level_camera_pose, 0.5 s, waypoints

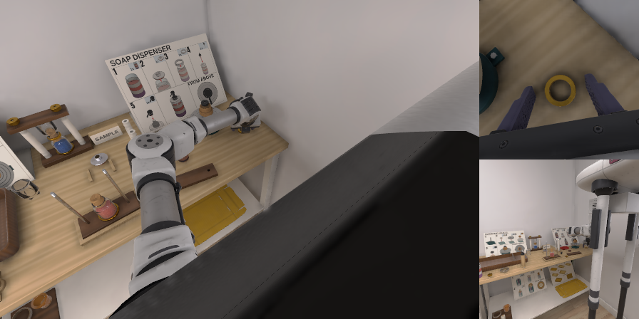R 14 635 707, -6 84 54, 99 1 10, 70. Base. Head -36 50. Camera 652, 0 77 64, 100 0 0
R504659427494584554599501510070 B500500500 E500500

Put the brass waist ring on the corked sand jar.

R504660427494584555599500510030
